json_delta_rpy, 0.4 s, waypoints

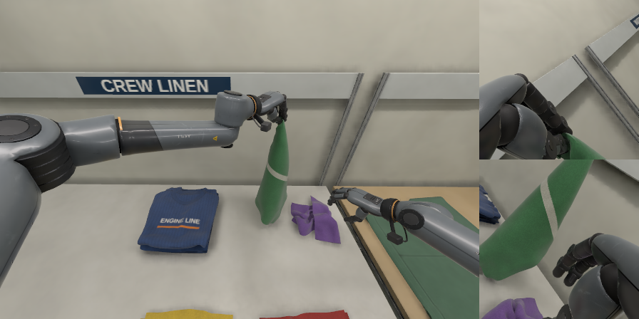R 507 -390 1049, 33 17 -93, 81 45 37, 52, tips 17 13 123, 27 81 124, 6 81 124, -16 81 121. L 675 -190 1322, 40 -49 -77, -50 59 -63, 0, tips 13 -40 123, 24 -51 125, 6 -55 126, -13 -47 121. Base. Head -5 36. Camera 137 -8 1558, 81 -7 -59, -9 -100 0

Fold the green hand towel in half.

{"right": {"position": {"x": -3.1, "y": -5.9, "z": 0.6}, "rotation": {"roll": -0.8, "pitch": 1.0, "yaw": -2.1}, "thumb": {"thumb_x": -0.1, "thumb_y": 0.1, "thumb_z": 0.0}, "index": {"index_x": 0.3, "index_y": 0.0, "index_z": 0.0}, "ring": {"ring_x": -0.4, "ring_y": 0.1, "ring_z": 0.0}}, "left": {"position": {"x": 2.6, "y": -13.4, "z": 0.0}, "rotation": {"roll": -1.5, "pitch": -1.5, "yaw": -10.5}, "thumb": {"thumb_x": 9.6, "thumb_y": -40.3, "thumb_z": -22.9}, "index": {"index_x": -1.9, "index_y": 26.2, "index_z": -13.7}, "middle": {"middle_x": 0.0, "middle_y": 15.6, "middle_z": -7.9}, "ring": {"ring_x": -0.5, "ring_y": -0.5, "ring_z": -0.4}}, "head": {"pan": 0.0, "tilt": 0.1}}
